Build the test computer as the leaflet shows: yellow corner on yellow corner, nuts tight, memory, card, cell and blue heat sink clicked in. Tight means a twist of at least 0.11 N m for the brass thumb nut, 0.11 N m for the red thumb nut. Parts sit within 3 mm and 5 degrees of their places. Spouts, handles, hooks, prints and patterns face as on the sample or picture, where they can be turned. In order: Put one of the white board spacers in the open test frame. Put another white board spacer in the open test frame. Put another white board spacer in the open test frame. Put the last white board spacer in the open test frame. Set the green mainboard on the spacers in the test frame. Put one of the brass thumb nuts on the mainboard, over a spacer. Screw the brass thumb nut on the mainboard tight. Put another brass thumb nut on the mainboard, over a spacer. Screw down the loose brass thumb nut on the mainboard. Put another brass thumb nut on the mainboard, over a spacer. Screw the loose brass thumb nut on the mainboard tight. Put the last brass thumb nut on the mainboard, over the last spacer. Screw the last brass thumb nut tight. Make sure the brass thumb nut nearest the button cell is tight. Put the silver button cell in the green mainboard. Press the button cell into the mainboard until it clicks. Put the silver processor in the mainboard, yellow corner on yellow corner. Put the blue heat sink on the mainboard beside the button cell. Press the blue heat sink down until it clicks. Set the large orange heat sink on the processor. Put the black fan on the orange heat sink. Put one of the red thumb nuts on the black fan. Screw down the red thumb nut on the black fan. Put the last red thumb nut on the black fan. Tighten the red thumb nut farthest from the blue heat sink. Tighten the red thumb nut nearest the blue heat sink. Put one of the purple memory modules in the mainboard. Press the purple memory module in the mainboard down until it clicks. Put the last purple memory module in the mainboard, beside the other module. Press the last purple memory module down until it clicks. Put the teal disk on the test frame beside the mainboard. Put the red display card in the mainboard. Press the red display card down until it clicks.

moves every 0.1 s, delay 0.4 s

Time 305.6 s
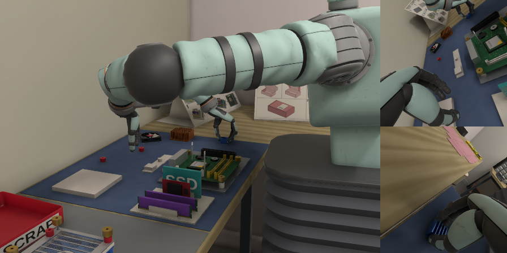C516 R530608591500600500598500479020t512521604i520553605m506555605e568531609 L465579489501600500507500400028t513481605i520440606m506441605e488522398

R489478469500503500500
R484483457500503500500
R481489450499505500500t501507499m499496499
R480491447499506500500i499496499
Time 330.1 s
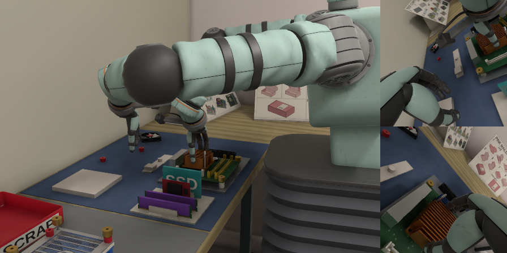C516 R505597517501600499536500593066t513509605i520587605m505586606e520524557 L465579489501600500507500400028t513481605i520440606m506441605e488522398

Rt500499500i500501500m500501500
Rt500499500i500501500m500501500
Rt500499500i500501500
R501500500t500498500i500501500
Rt500494499i500502499m500501500
Rt500489499i501500500
Rt500487500i500499501m500502500
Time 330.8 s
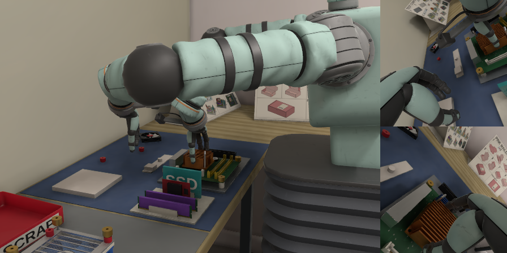C516 R505597518501600499536500593070t513506605i520590604m505587606e520524557 L465579489501600500507500400028t513481605i520440606m506441605e488522398

Rt500492500
hold
Ri500499500
hold
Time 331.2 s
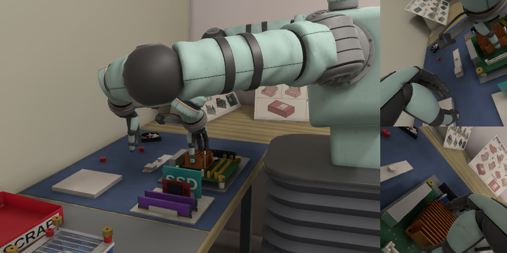C516 R505597517501600499536500593080t513497604i520590604m505588606e520524557 L465579489501600500507500400028t513481605i520440606m506441605e488522398

R501497501i500499501
R501495501
R502489500m500499499
R502484500m500497499
R501488501m500496500
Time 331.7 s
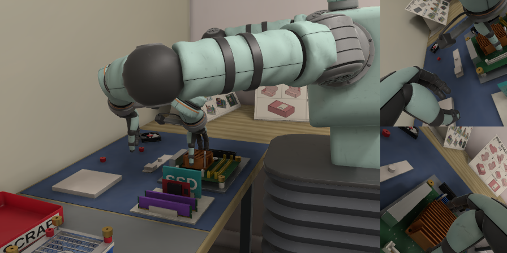C516 R505597518501600499536500593081t513493604i520589604m505589606e520524557 L465579489501600500507500400028t513481605i520440606m506441605e488522398

Ri500501500
hold
hold
Ri500498501e501508502
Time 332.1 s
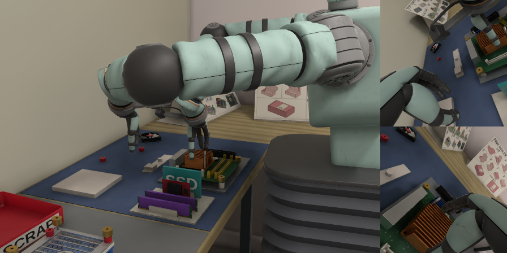C516 R505593518501600499536500593081t513493604i520589604m505586605e519520557 L465579489501600500507500400028t513481605i520440606m506441605e488522398

Ri500498501e504521506
Ri500497501e506528508
Ri500497501e507529506
Re507526504
Re506520502
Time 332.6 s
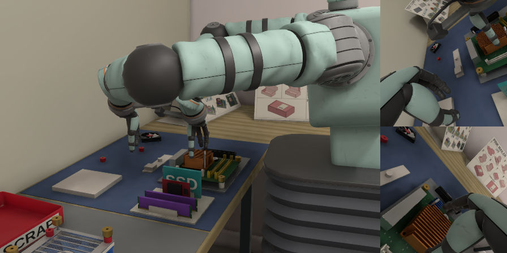C516 R505593517501600499536500593081t513493604i520589605m505585606e520524559 L465579489501600500507500400028t513481605i520440606m506441605e488522398

hold
hold
hold
R498494506500504501500t500496499i500504499m500504500
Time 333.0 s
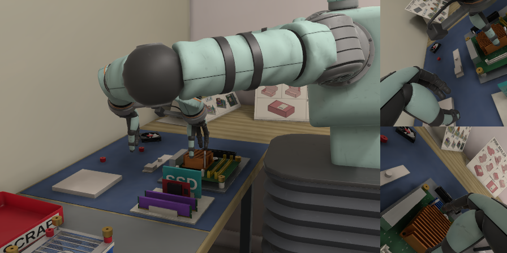C516 R505593518501600499536500593079t513493604i520585606m505585606e523535561 L465579489501600500507500400028t513481605i520440606m506441605e488522398

R495490514500511500500
R491493523500519500500e501486513
R487497529500526500500e502483515
R487498530500529500500e502482513
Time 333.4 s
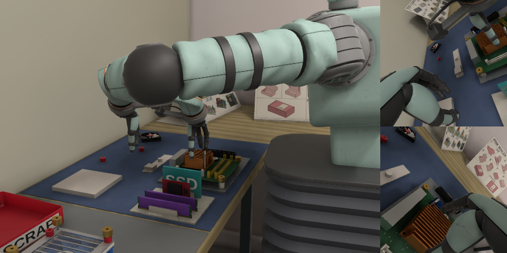C516 R505592518501600499537500593079t513493604i520585606m505585606e523534562 L465579489501600500507500400028t513481605i520440606m506441605e488522398

R488498528501529500500e502483511
R489498525501529500500e502489509
R490498522500529500500
R491498521500529500500
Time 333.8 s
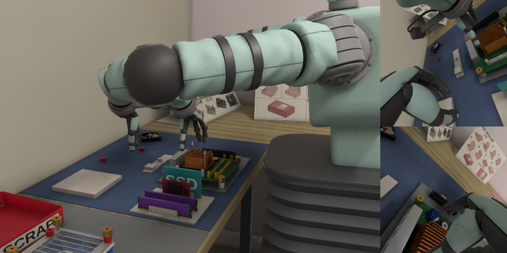C516 R499590530501600499569500572081t513490603i520588605m505589606e524527568 L465579489501600500507500400028t513481605i520440606m506441605e488522398

R492499521500529500500
R492499520500529500500
R492499520501529500500
R493499519501529500500
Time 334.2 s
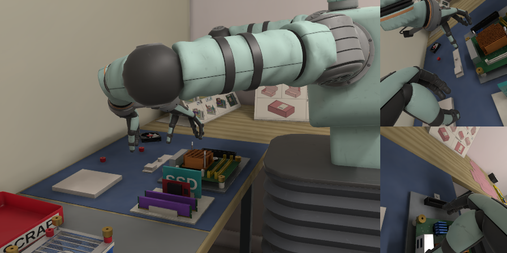C516 R494590540501600499594499534081t513490603i520588605m505589606e525524572 L465579489501600500507500400028t513481605i520440606m506441605e488522398

R493498518500529501500
R493498518500529501500
R493499518500529500500
R493499517500529500500e508513509
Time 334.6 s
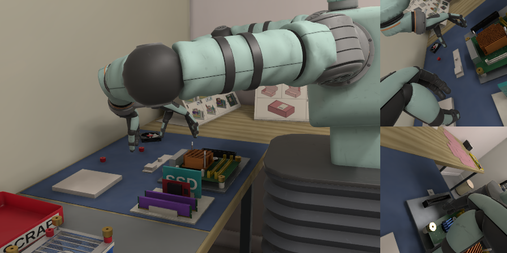C516 R490590549501600500599499489081t513490603i520588605m505589606e528524577 L465579489501600500507500400028t513481605i520440606m506441605e488522398

R493498517501529500500e511518510
R493498517501529500500e512518510
R493499517500529501500e512515510
R493499517500529501500e512511511
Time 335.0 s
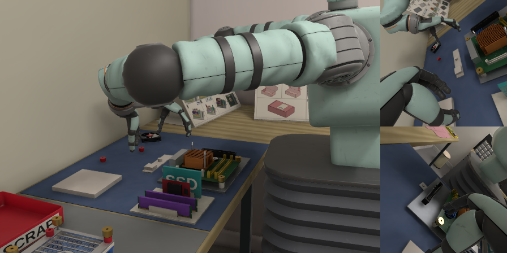C516 R486590556501600499587499451081t513490603i520588605m505589606e532526582 L465579489501600500507500400028t513481605i520440606m506441605e488522398

R494498518500529500500e512507511
R494499517500529500500e512507511
R493499517500529501500
R492499518500529501500
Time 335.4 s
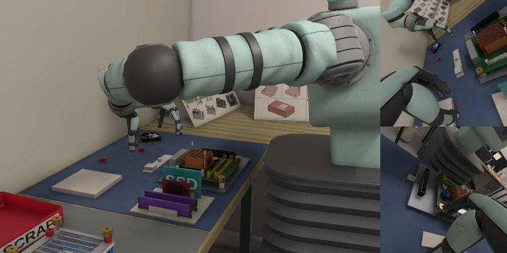C516 R482590565500600500552500414081t513490603i520588605m505589606e538532588 L465579489501600500507500400028t513481605i520440606m506441605e488522398

R492498518501529500500
R493498518501529500500
R492498518500529501500
R492499519500529501500
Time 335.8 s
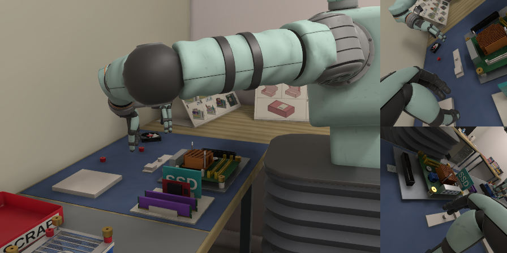C516 R478591572500600499514499401081t513490603i520588605m505589606e544534594 L465579489501600500507500400028t513481605i520440606m506441605e488522398

R492499519500529501500
R491499520500529501500e510495508
R491500521500529501500
R490501522500529500500
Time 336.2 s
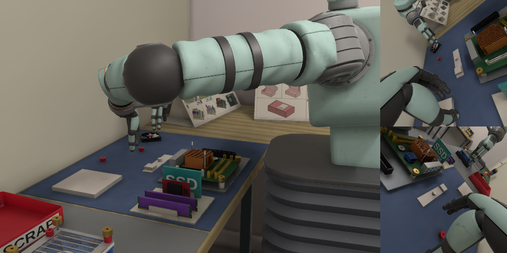C516 R474591580501600500469500405081t513490603i520588605m505589606e551534599 L465579489501600500507500400028t513481605i520440606m506441605e488522398

R489504523501529500500
R488508525501529501500
R489513525500527501500
R492517517500521500500
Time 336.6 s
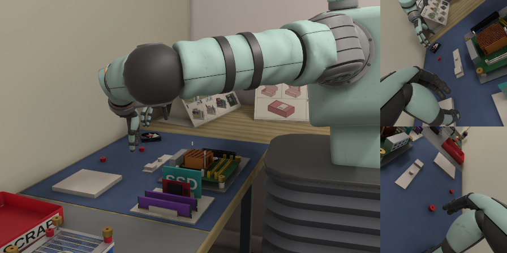C516 R470591590500600500430500428081t513490603i520588605m505589606e555532602 L465579489501600500507500400028t513481605i520440606m506441605e488522398

R496517508501514500500
R499509503501507501500
hold
hold
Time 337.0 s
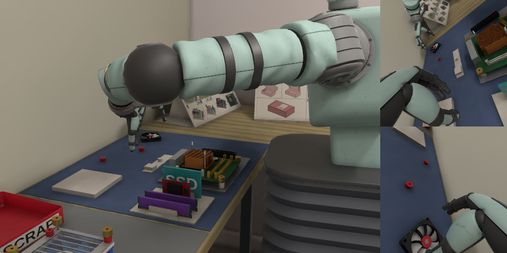C516 R464598602500600499406500466081t513490603i520588605m505589606e555533602 L465579489501600500507500400028t513481605i520440606m506441605e488522398

hold
hold
R501499498
R501498497
